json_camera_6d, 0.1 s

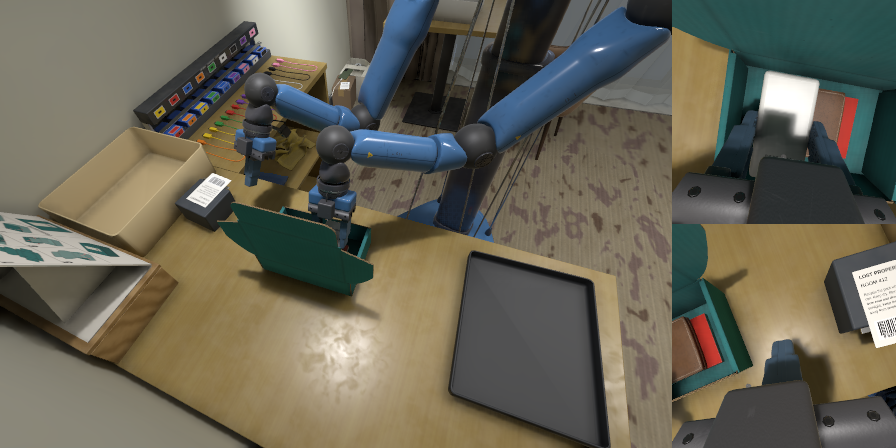R -222 -113 813, -23 86 45, -82 -42 38, 0. L -13 32 729, -5 83 55, -93 -24 27, 55. Base. Camera 1543, -8 -58 -81
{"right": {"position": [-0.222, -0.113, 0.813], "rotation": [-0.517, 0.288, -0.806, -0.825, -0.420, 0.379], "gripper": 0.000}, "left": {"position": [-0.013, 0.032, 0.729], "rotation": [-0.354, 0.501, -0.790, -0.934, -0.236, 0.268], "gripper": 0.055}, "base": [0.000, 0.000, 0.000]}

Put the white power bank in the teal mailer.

{"right": {"position": [-0.222, -0.113, 0.813], "rotation": [-0.517, 0.288, -0.806, -0.825, -0.419, 0.380], "gripper": 0.000}, "left": {"position": [-0.052, 0.034, 0.753], "rotation": [-0.351, 0.500, -0.792, -0.935, -0.241, 0.262], "gripper": 0.045}, "base": [0.000, 0.000, 0.000]}
